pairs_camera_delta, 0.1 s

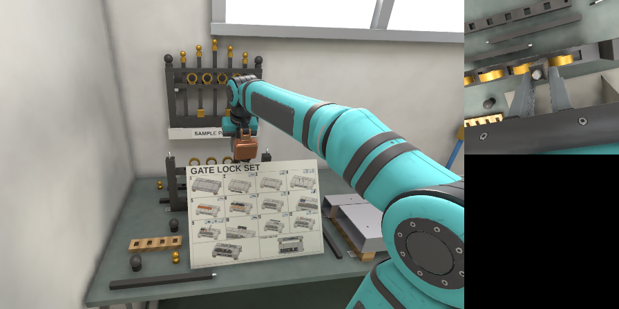R 17 -22 840, -7 71 70, 99 -3 14, 19. Base. Camera 615, 3 -90 -44

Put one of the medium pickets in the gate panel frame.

position x=+0 y=+0 z=+0 grip=+12 | base forward=+0 left=+0 turn_left=+0.0
